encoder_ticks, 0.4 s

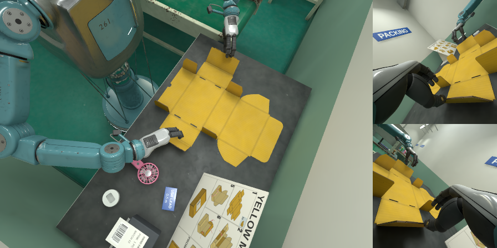R joints 36 60 -42 98 116 -32 -61, 517 -226 897, 28 40 -87, 49 72 49, 39, tips 15 21 124, 21 75 125, 4 74 125. L joints 21 43 -12 99 93 -51 -52, 515 227 897, 29 -40 -87, -50 71 -49, 38, tips 16 -21 124, 21 -75 125, 4 -74 125. Torso joints 294. Base. Camera 635 -367 1581, -14 30 -94, 86 51 4
2460,2729,1567,3165,3366,1681,1357,39,15,21,124,21,75,125,4,74,125,2286,2540,1908,3178,3106,1464,1454,38,16,-21,124,21,-75,125,4,-74,125,294,0,0,2048

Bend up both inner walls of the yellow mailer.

2491,2731,1528,3089,3344,1623,1349,33,20,26,123,21,75,125,4,74,125,2310,2560,1885,3100,3096,1418,1426,34,19,-26,124,21,-75,125,4,-74,125,294,0,0,2048
